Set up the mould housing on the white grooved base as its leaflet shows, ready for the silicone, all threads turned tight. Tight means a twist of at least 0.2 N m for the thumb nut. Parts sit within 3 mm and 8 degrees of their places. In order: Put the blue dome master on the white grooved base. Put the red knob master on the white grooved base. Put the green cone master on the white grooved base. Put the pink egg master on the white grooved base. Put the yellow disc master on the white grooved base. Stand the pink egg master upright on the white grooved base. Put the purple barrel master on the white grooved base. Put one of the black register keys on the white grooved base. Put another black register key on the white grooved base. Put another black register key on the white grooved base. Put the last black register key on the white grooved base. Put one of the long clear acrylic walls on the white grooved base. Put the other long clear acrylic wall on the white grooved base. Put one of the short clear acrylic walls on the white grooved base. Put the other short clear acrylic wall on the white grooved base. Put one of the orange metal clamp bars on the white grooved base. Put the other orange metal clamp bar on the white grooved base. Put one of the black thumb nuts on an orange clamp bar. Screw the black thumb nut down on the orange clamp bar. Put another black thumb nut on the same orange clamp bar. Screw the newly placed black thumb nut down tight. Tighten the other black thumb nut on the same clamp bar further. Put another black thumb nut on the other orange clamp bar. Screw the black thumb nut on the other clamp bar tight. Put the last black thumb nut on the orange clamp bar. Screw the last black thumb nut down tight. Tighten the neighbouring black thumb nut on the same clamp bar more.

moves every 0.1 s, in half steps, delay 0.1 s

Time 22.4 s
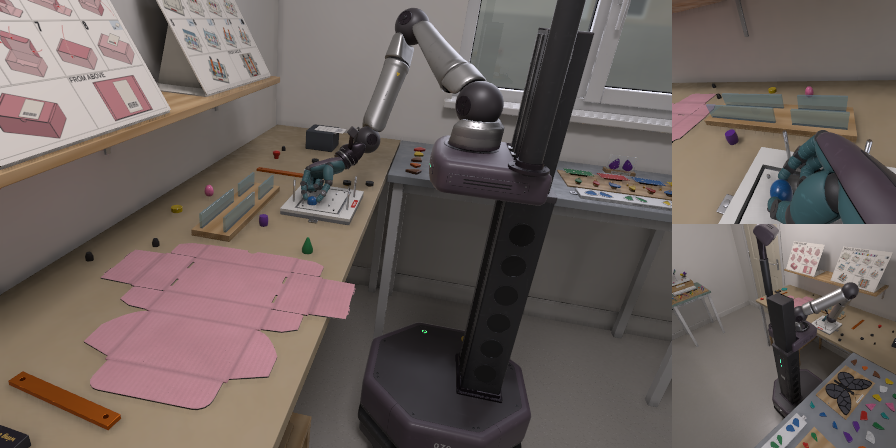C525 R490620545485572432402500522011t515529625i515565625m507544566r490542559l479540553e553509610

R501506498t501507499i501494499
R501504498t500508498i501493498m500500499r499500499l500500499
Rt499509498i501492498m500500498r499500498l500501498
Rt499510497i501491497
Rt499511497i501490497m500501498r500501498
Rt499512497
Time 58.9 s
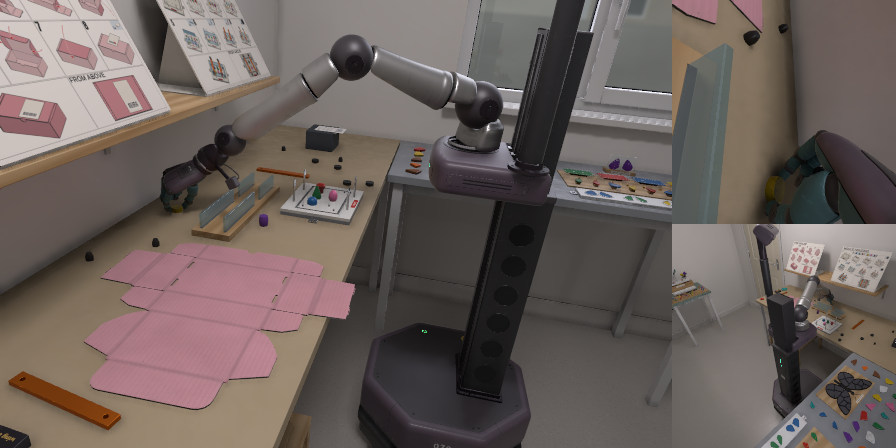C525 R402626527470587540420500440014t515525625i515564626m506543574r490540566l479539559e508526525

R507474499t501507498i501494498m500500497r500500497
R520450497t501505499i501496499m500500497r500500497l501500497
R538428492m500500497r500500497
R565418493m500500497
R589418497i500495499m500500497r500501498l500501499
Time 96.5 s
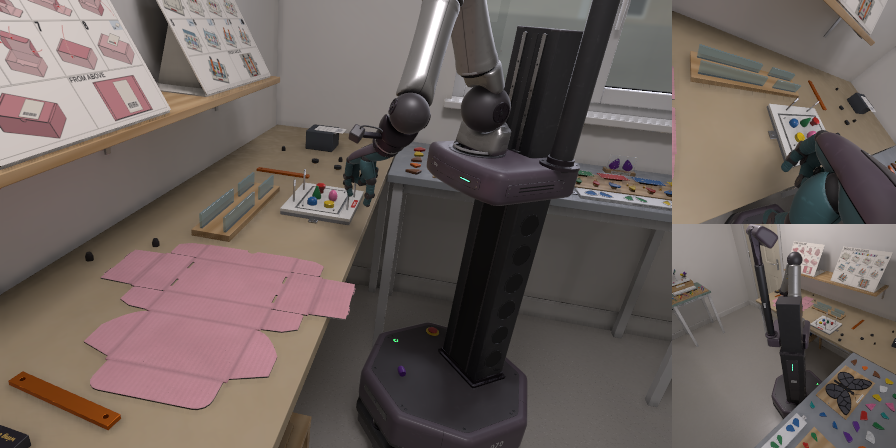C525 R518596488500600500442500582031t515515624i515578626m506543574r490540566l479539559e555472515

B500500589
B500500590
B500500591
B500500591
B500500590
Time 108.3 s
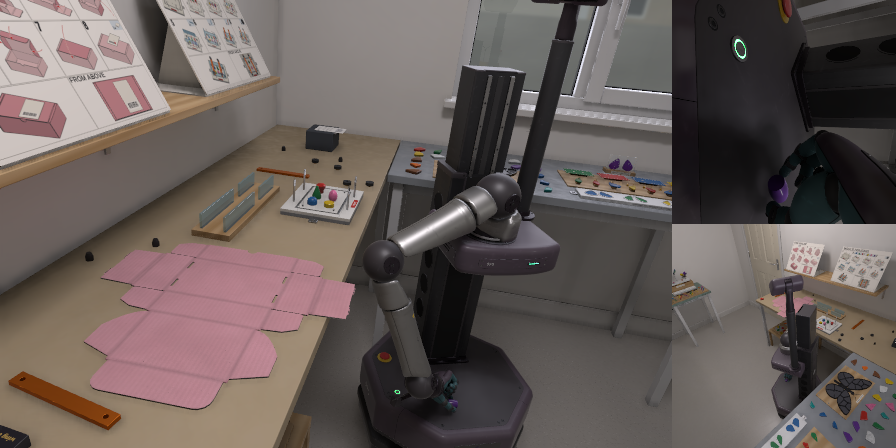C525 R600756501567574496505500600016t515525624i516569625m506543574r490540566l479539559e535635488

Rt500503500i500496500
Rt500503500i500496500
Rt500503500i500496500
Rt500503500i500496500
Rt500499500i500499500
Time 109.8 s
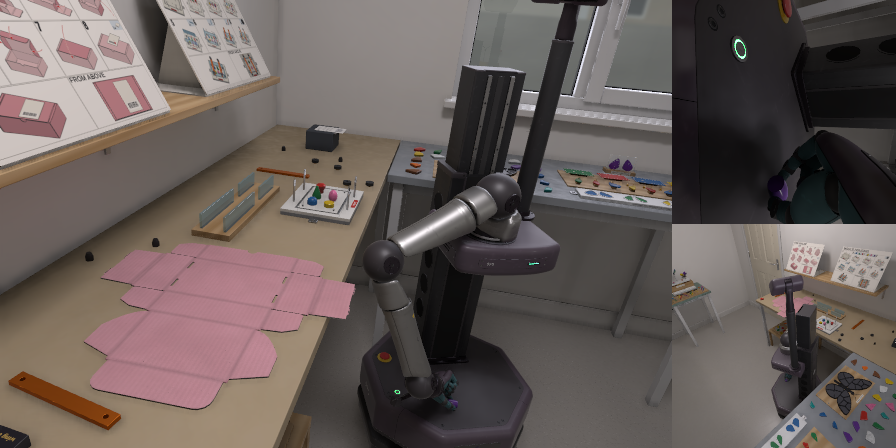C525 R600756501567574496505500600009t515530624i516563625m506544566r490540558l479540553e535635488

hold
hold
R503482500500496503500m500501498r500501499l500501499
R505464496501492504500
R514446488501482510500
R524440476500476516500r500501499e536434402
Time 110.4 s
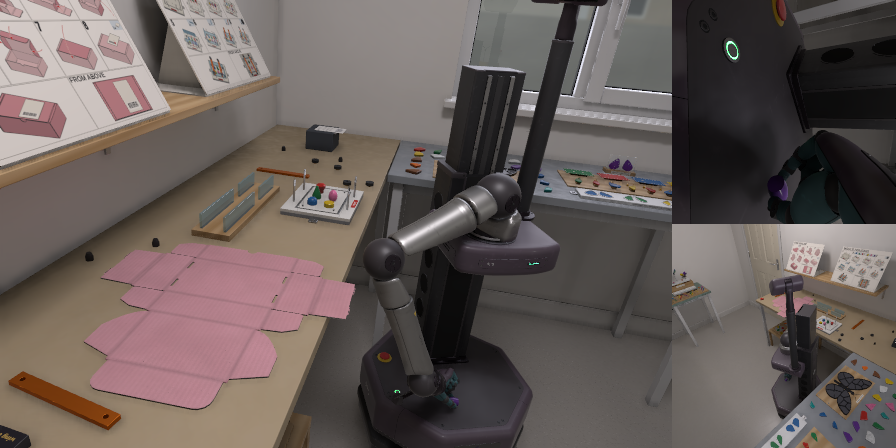C525 R601753501566576498503500600009t515530624i516563625m506545563r490542557l478542551e535633486

R539440463499468520500
R547442454497462524500
R556446448495460525500
R560450444494458524500
R563452445493460525500
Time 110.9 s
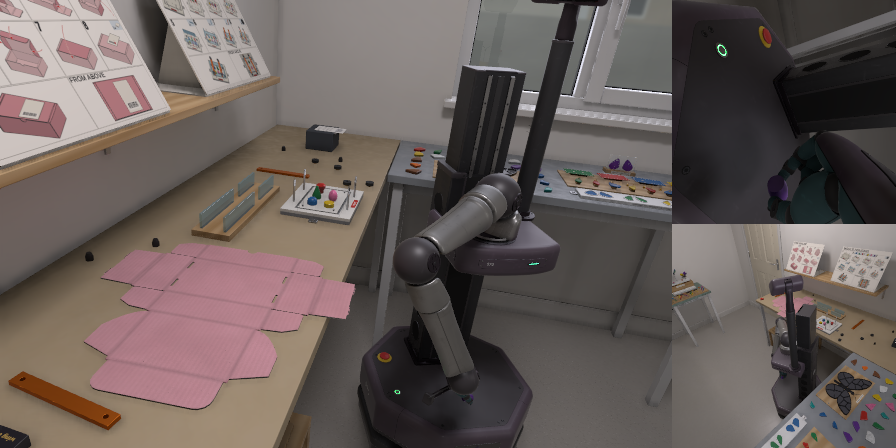C525 R609741493552585512478500598009t515530624i516563625m506545563r490542556l478542551e548619462

R563452445491460524500
R562452446489460523500
R562450449489458523500
R560448450487458522500
R560446453486458520500e651434463
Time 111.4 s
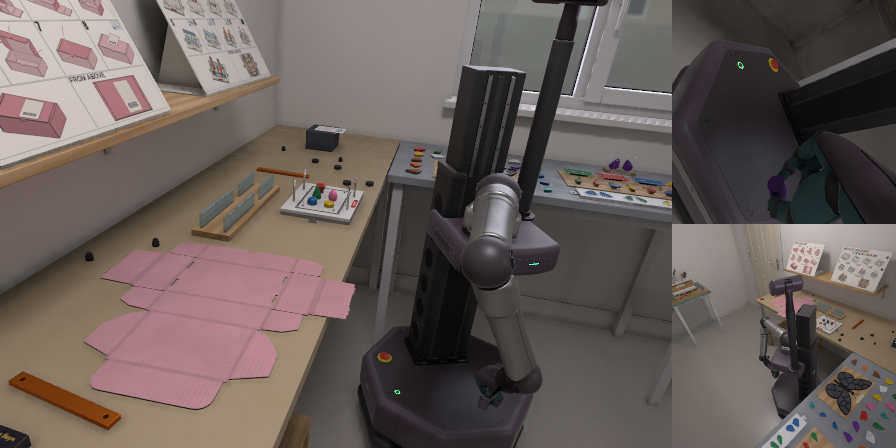C525 R622731481530594518448500585009t515530624i516563625m506545563r490542556l478542551e584604440

R558444457483460520500e642430477
R558440460483460520500
R555438463482460519500
R553434464482460519500
R550432466480458517500
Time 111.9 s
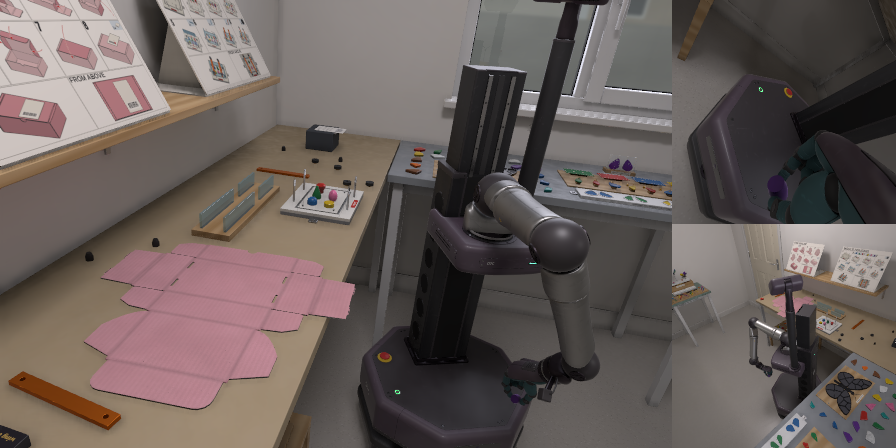C525 R632720473513598513427500569009t515530624i516563625m506545563r490542556l478542551e607592437

R550430469479458516500
R549428473478458514500
R547426478476460513500
R545424479475460511500
R542424482477460510500
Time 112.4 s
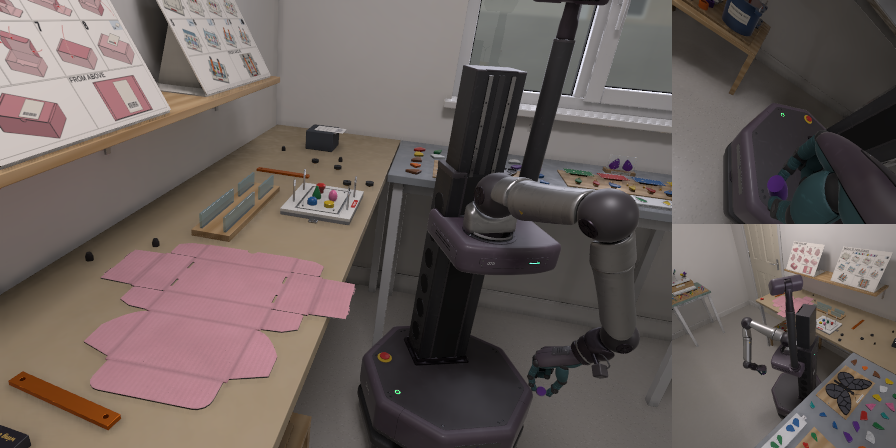C525 R642705466500600500410500544009t515530624i516563625m506545563r490542556l478542551e628578442

R541424480475458508500
R540424481474460507500
R540424481473458505500
R540424481474460504500
R541424483474460504500t502513496r499501499
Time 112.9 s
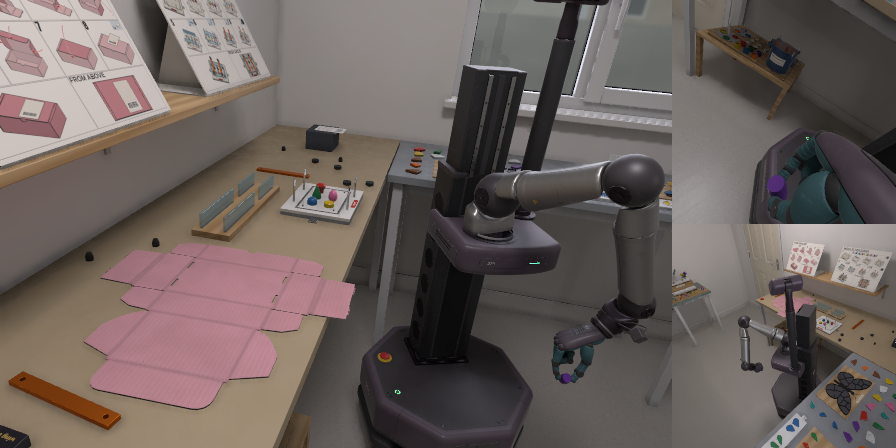C525 R651688461498598479401500513009t515530624i516563625m506545563r490542556l478542551e642561454

R540424481474460501500
R538424483473458500500
R537424481473458497500
R537424481473458497500
R537426481473460494500
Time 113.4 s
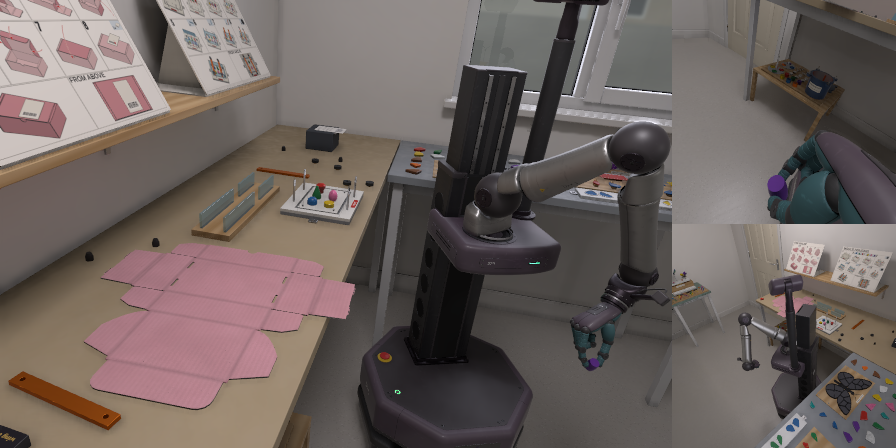C525 R660672456507592462401500483009t515530624i516563625m506545563r489543556l478542551e646548466

R537428481475462493500
R532432482476464491500
R528438483481468493500
R524448487482472495500
R521456490488478495500
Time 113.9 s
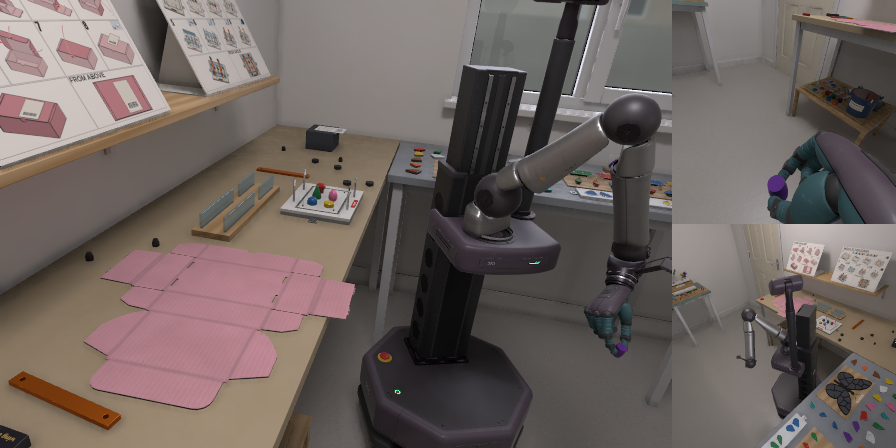C525 R667659452521585452408501460009t515530624i516563625m506545563r489543556l478542551e644540474

R516464491490484495500
R510476494495490497500
hold
hold
hold
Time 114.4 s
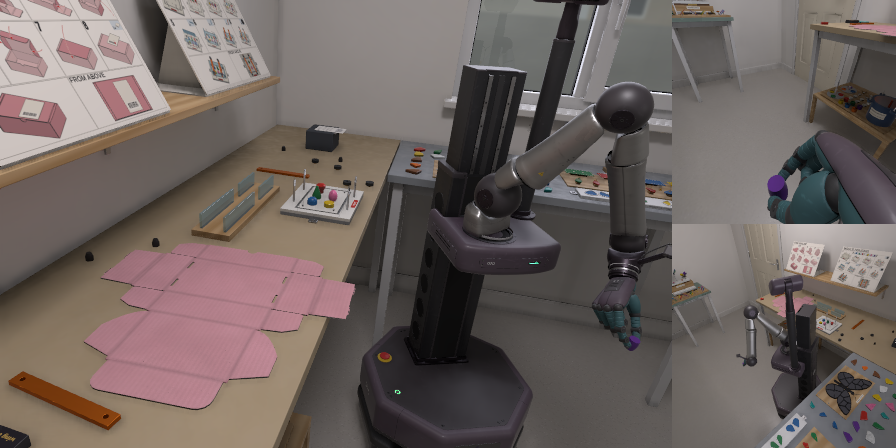C525 R670653450528582450412500452009t515530624i516563625m506545563r489543556l478542551e641535478

hold
R498496501
R498488501
R498476501e498480504
R497464500e500466503
R497450500e501452502
R498440501e498444504
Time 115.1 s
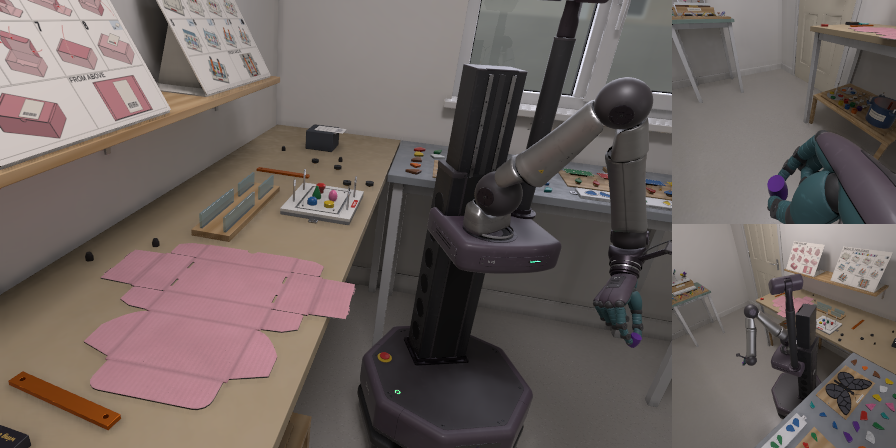C525 R670649450527582450412500452009t515530624i516563625m506545563r489543556l478542551e641530479

R498432501e494438508
R498436501e495440504
R498442501e498444501
R498444501e502448499
R498444501e502446499
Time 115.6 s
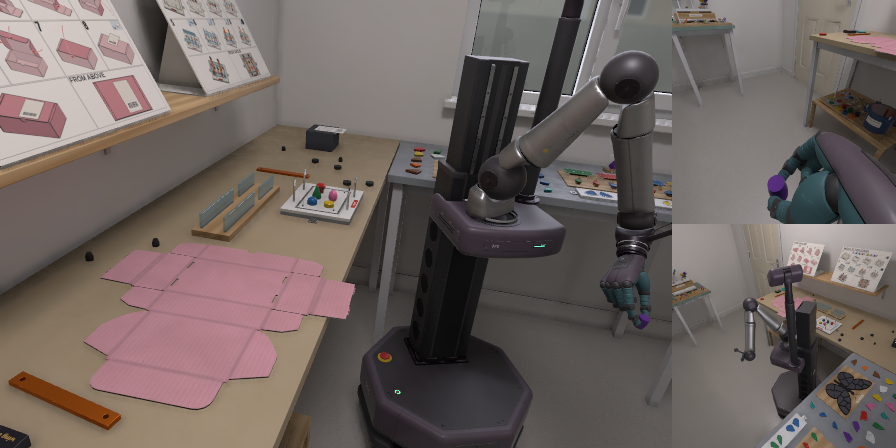C525 R670638450527582450412500452009t515530624i516563625m506545563r489543556l478542551e640520480

R498442501e502444499
R498442501e503444500
R498442501e503444500
R498442501e503444500
R497442500e502444499
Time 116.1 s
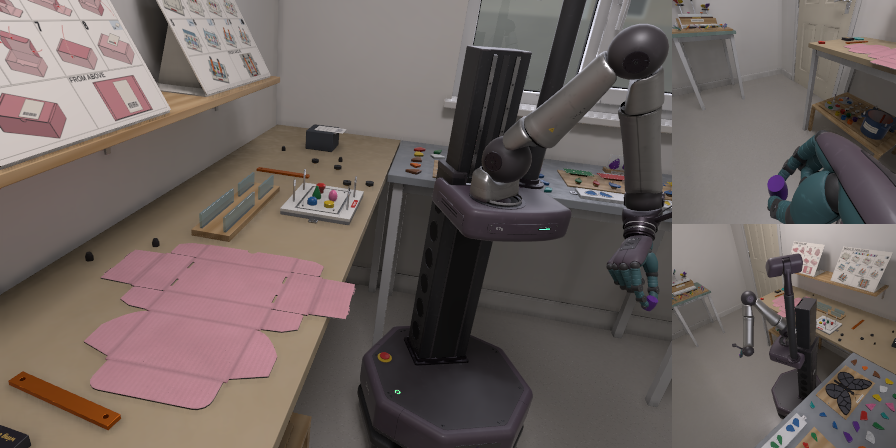C525 R670625450527582450412500452009t515530624i516563625m506545563r489543556l478542551e640506480

R497440500e500444500
R497444503e502446499
R497444503e500446500
R497446503e502448499
R498444501e502448499
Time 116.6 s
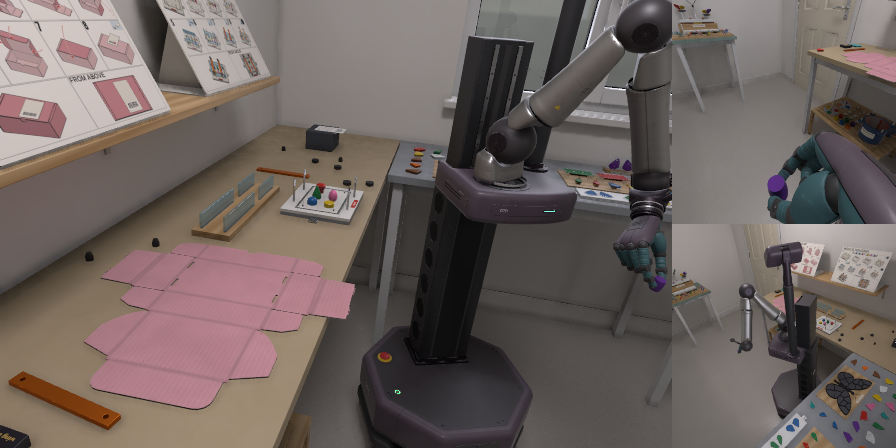C525 R670613450527582450412500452009t515530624i516563625m506545563r489543556l478542551e640494480

R498444501e502446499
R498448501e506448498
R498456501e512454492
R498468501e510466494
hold
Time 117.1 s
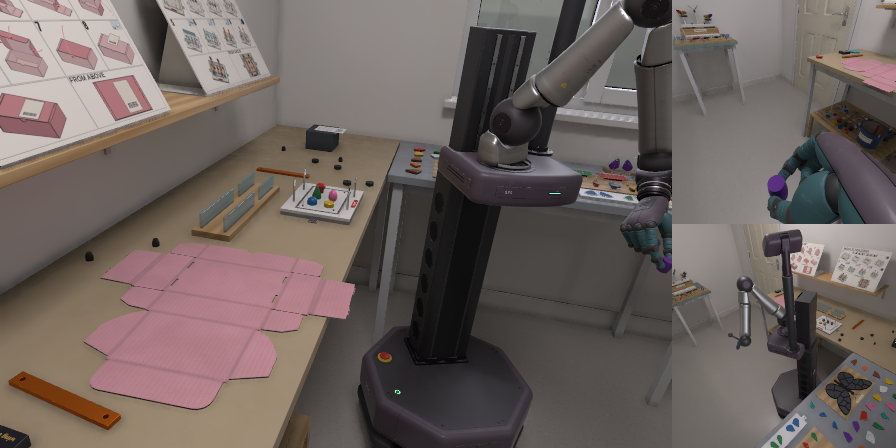C525 R670603450527582450412500452009t515530624i516563625m506545563r489543556l478542551e641484479

hold
hold
hold
hold
B500500496
B500500490
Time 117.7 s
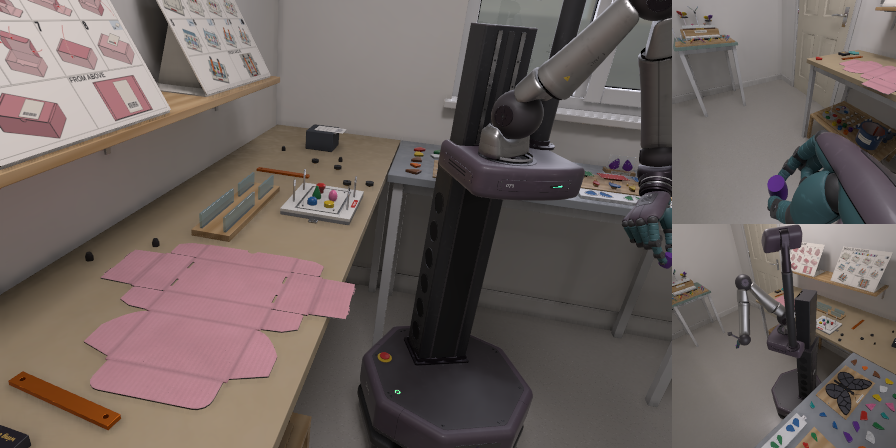C525 R670601450527582450412500452009t515530624i516563625m506545563r489543556l478542551e641483479

B500500483
B500500477
B500500471
B500500466
B500500460
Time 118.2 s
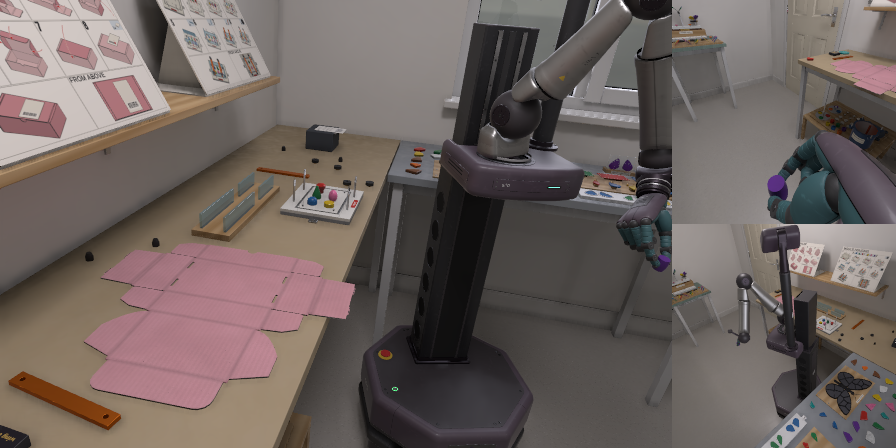C525 R662601445523582448408500460009t515530624i516563625m506545563r489543556l478542551e636483476

B500500455
B500500450
B500500445
B500500440
B500500435
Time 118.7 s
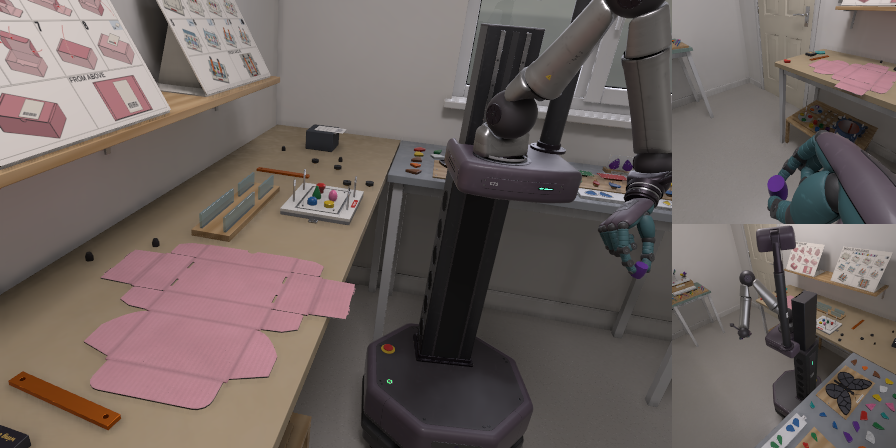C525 R644601436513582444403500478009t515530624i516563625m506545563r489543556l478542551e624483472

B500500431
B500500427
B500500424
B500500421
B500500419
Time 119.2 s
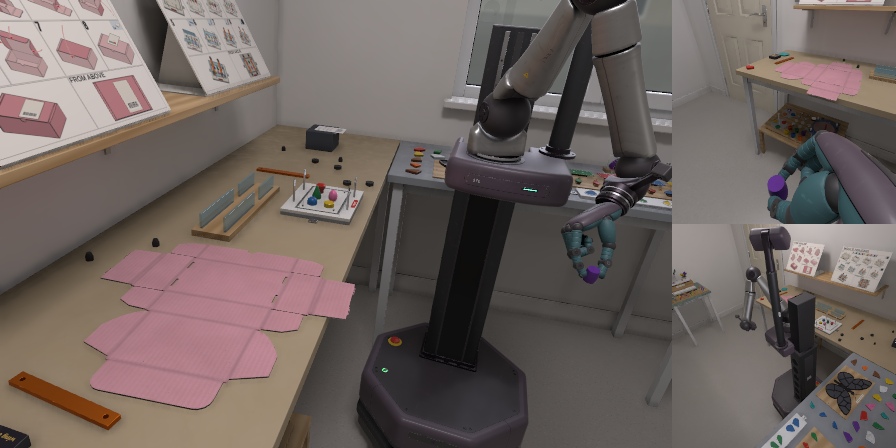C525 R618601430500582443400500501009t515530624i516563625m506545563r489543556l478542551e609483469

B500500416
B500500414
B500500412
B500500411
B500500409
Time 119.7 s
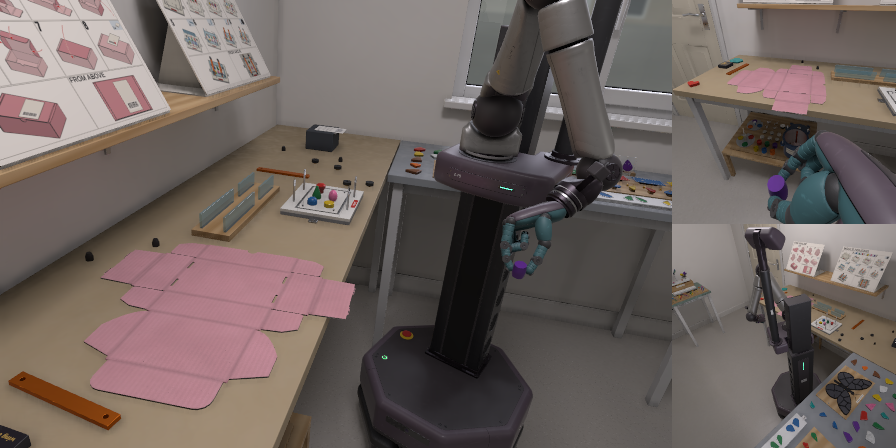C525 R581601432481582446406500534009t515530624i516563625m506545563r489543556l478542551e584483472

B500500409
B500500409
B500500410
B500500410
B500500412
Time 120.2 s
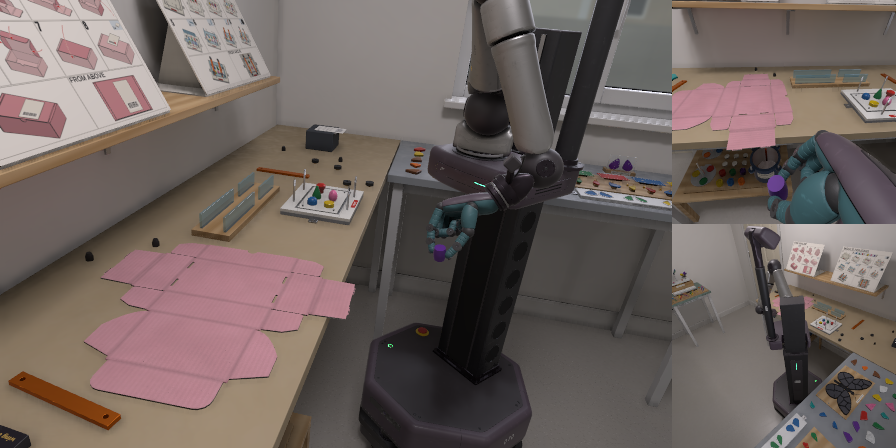C525 R551601443466582454420500560009t515530624i516563625m506545563r489543556l478542551e568483480

B500500413
B500500415
B500500417
B500500421
B500500424
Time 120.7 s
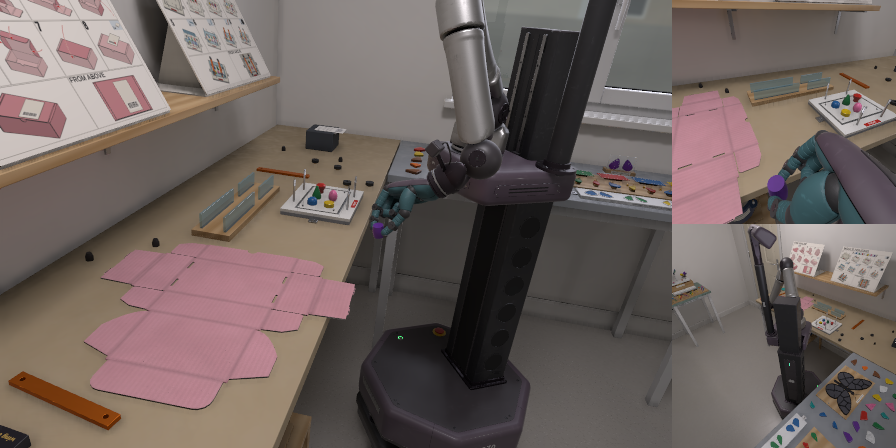C525 R523601467453582468444500583009t515530624i516563625m506545563r489543556l478542551e549483498

B500500427
B500500430
B500500434
B500500439
B500500444
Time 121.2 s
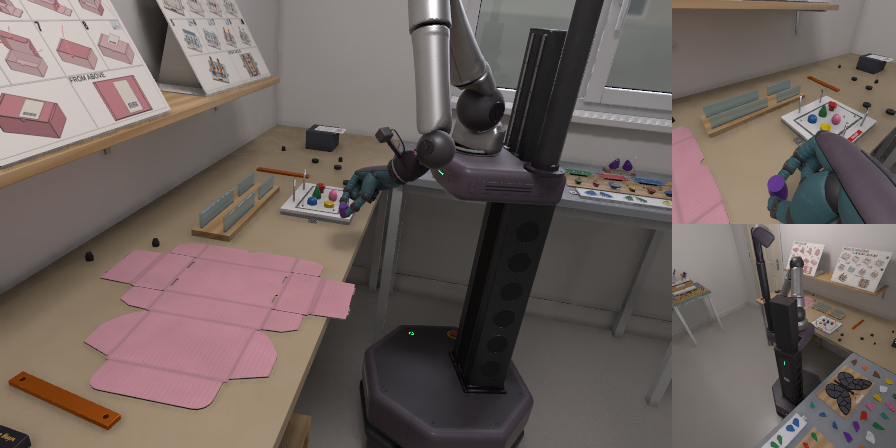C525 R509601487447582480464500593009t515530624i516563625m506545563r489543556l478542551e542483510

B500500449
B500500454
B500500459
B500500464
B500500470
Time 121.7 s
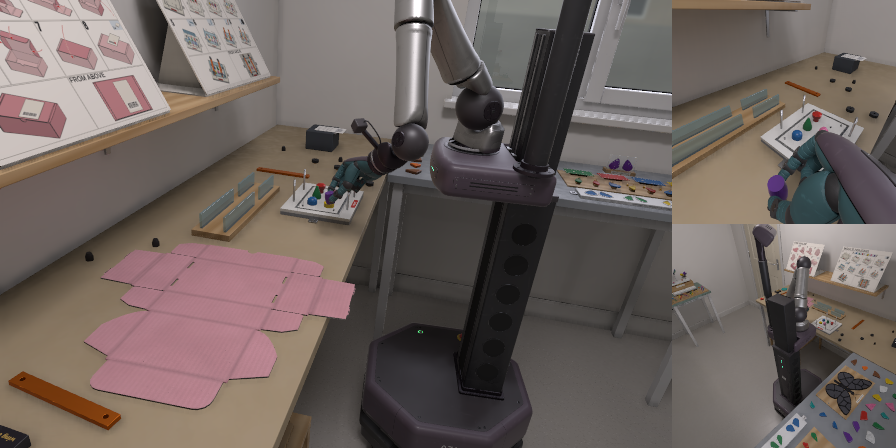C525 R501601505444582490482500598009t515530624i516563625m506545563r489543556l478542551e538483523

B500500476
B500500482
B500500488
hold
hold
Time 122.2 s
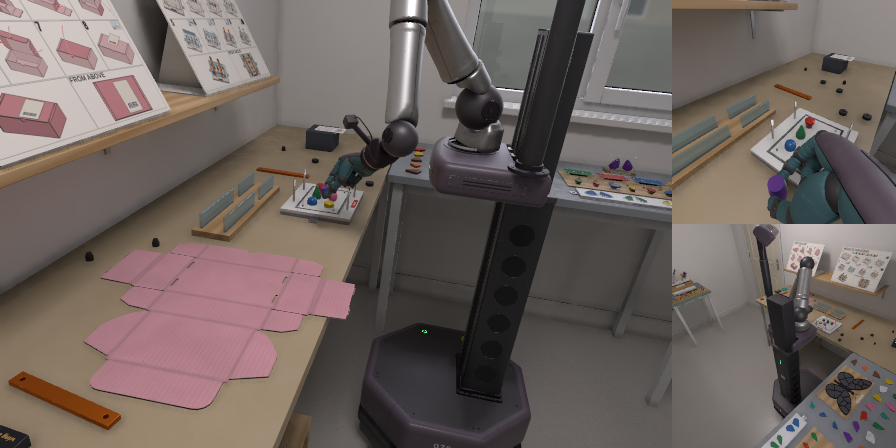C525 R499601511443582493488500599009t515530624i516563625m506545563r489543556l478542551e537483528

hold
R494510499499498502500
R485524499499494506500
R471544496499488511500
R462560494497484514500
R459574492496482516500
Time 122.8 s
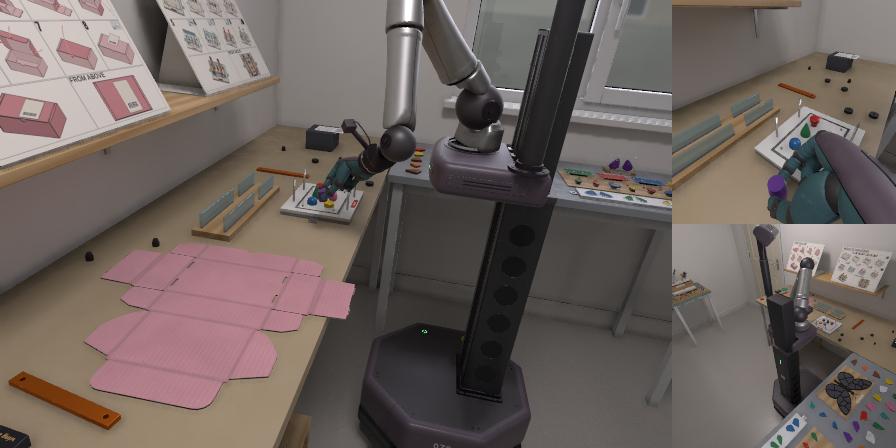C525 R496606511441580490484500599009t515530624i516563625m506545563r489543556l478542551e531488524

R461580493495482518500
R471578496496482516500
R483568498495484513500
R493554501497490510500
R497540501
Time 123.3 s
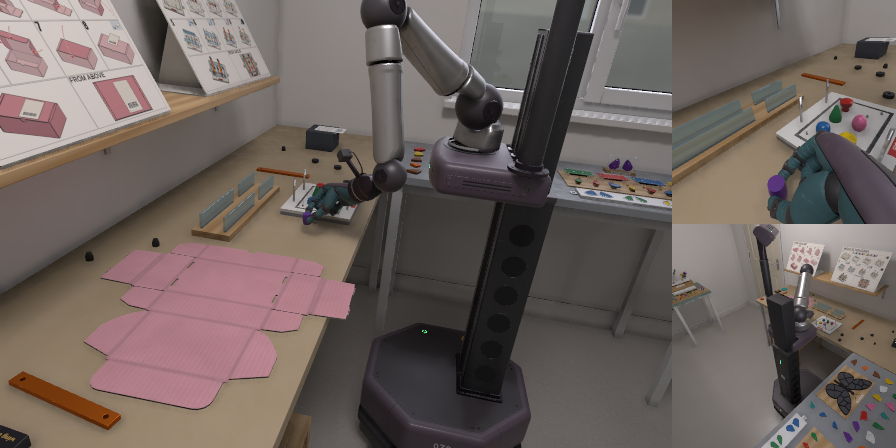C525 R489621509434573480472500596009t515530624i516563625m506545563r489543556l478542551e521504517

R502524501
R502510501
hold
hold
Rt501510497i501491498
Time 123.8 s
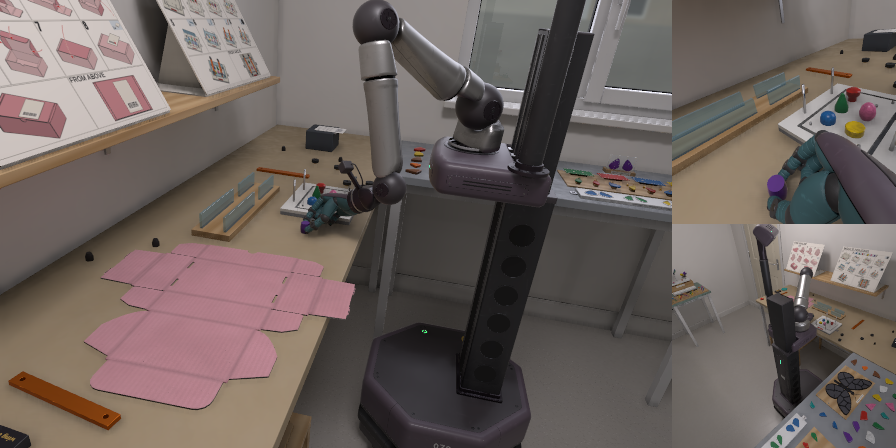C525 R488625509433572480470500596010t516529624i516563625m506545563r489543556l478542551e519507516

Rt500503499i500497499
Rt500499500i500501500
Rt500497500i500503500
Rt500495500i500505500
Rt499486500i500515500m500499505r500498504l501498503
Rt499488500i499513500m500498507r500499504l500499503
Rt499492500i499508500m500498508r500498507l501498505
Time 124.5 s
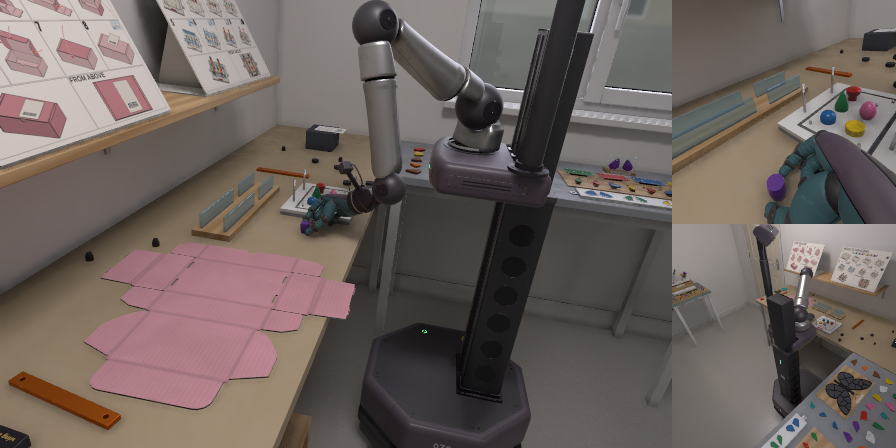C525 R488625509433572480471500596025t516519624i516574625m506544566r490542558l478541553e519508516

Rt500498500m500500506r500500504l500499503
Rm500501504r500500504l500500503
Rr500500502l500500502
Rr500500502
R502494501m500500501r500500502l501500501
R502482501l501500501
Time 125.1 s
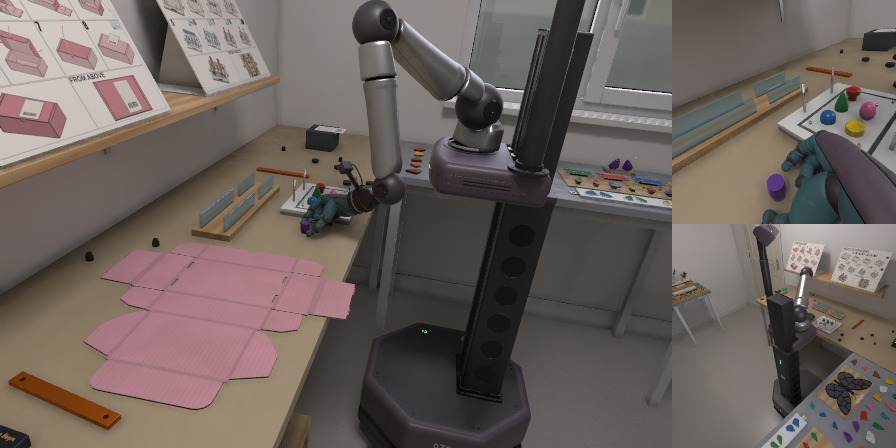C525 R488625509433572480471500596031t515515624i515579625m506544574r490541564l478539558e519507516

R502468501r500499501
R501460503502496492500
R499462502506490480500l500500501
R496466503510486471500
R497468501513484466500
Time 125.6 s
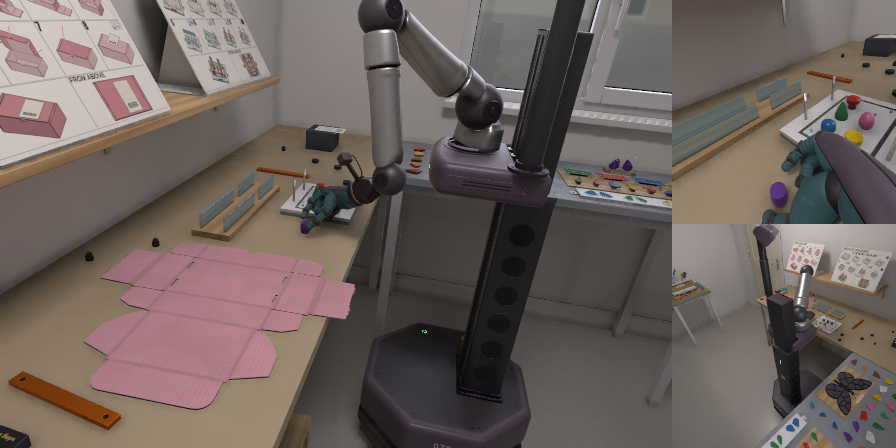C525 R488619509439576479468500595031t515515624i515579625m506544574r490540566l478539559e524498521

R496468500515482463500
R496468500516480461500
R494468499517480462500
R495468497517480462500
R493472496518480464500
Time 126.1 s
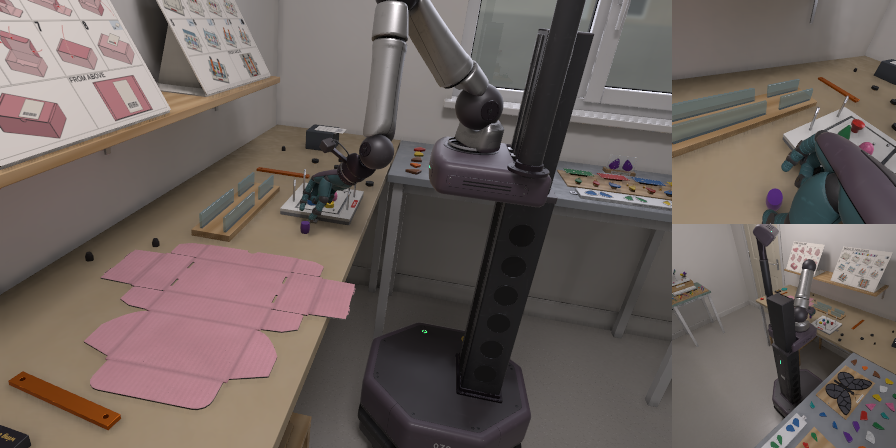C525 R488614509461590481457500590031t515515624i515579625m506544574r490540566l478539560e530488528

R491478495518480464500
R493494496520482465500
R495506497521482468500
R496516498518484473500
R498516499515488479500
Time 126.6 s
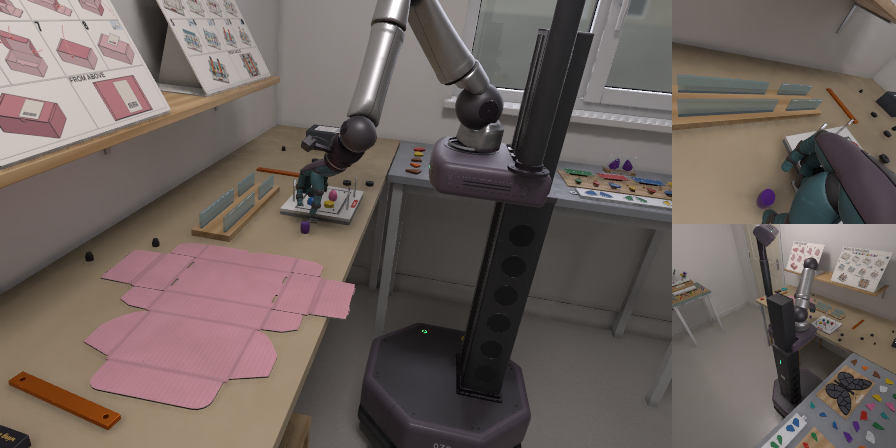C525 R487611508487599491446500584031t515515624i515579625m506544574r490540566l478539560e532486532

R498512499513490484500
R500508500509494487500
R502504501
R502502501502498496500
hold
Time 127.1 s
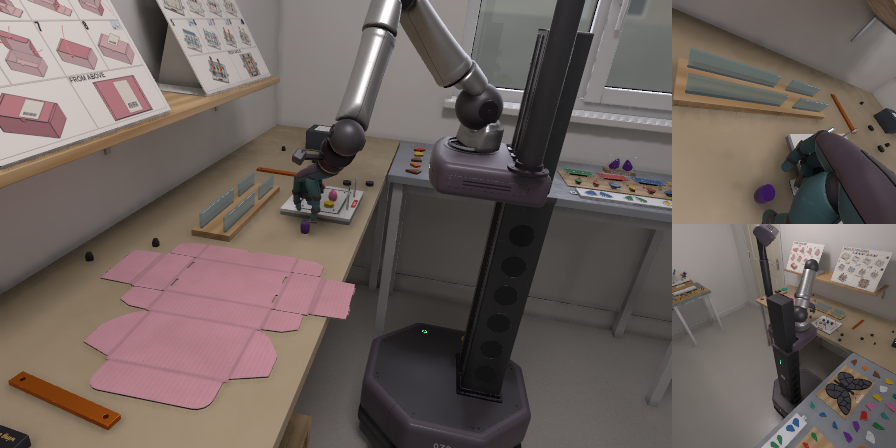C525 R487614508500600499440500580031t515515624i515579625m506544574r490540566l478539560e529489532

hold
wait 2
R503498504
hold
hold
R503498504
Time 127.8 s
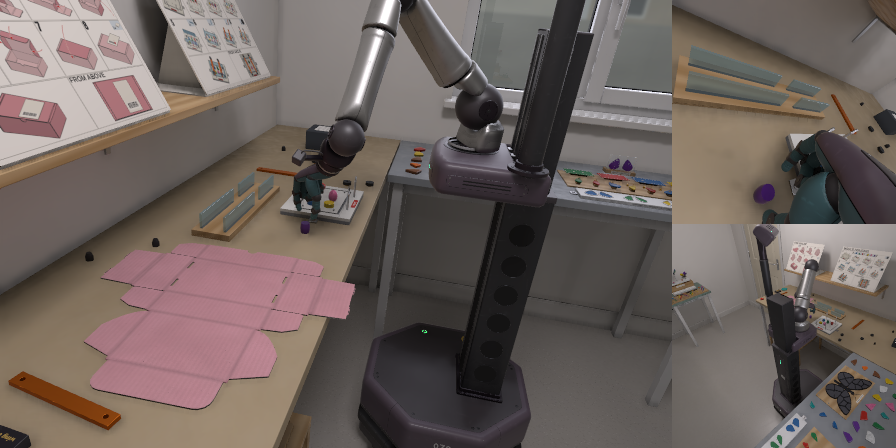C525 R487614508500600500439500580031t515515624i515579625m506544574r490540566l478539560e529489532

hold
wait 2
R502512501t500505500i500495500
R500528500
R500540500i500495500
R500544500t500504500i500495500
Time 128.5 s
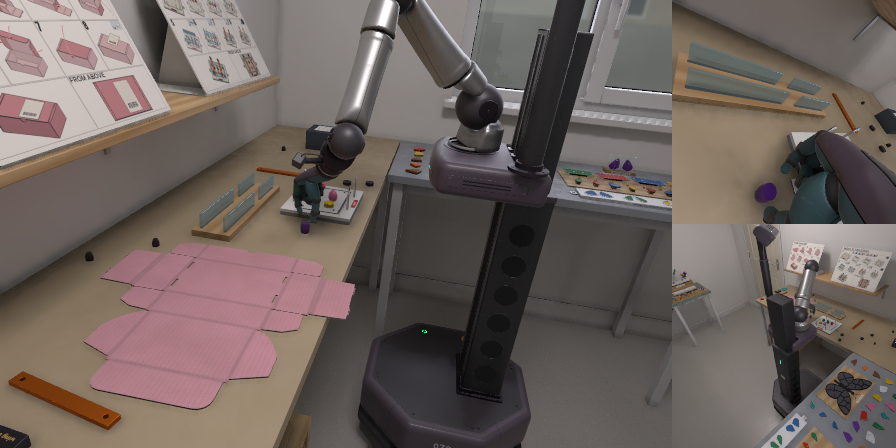C525 R487618509500600500440500580025t515519624i515574625m506544574r490540566l478539560e527492531

R502538501i500495500
R502530501t500503500i500495500
R502518501t500503500i500495500
R502510501t500504500i500495500
R502504501i500495500
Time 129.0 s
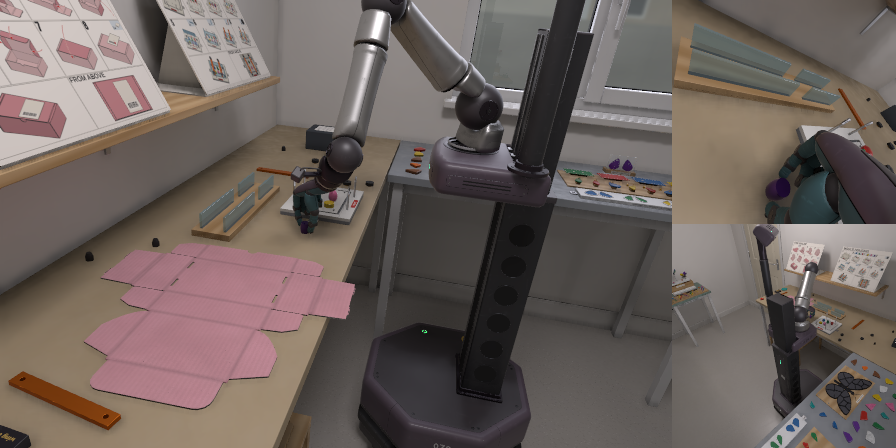C525 R487624508500600500440500580017t516523624i515567626m506544574r490540566l478539560e523496529

Rt499504500i500495500
Rt499504500i500494500
Rt500504500i501494500
Rt500502500i500496499
Rt501507498i501493497m500500498r500500498l501500498
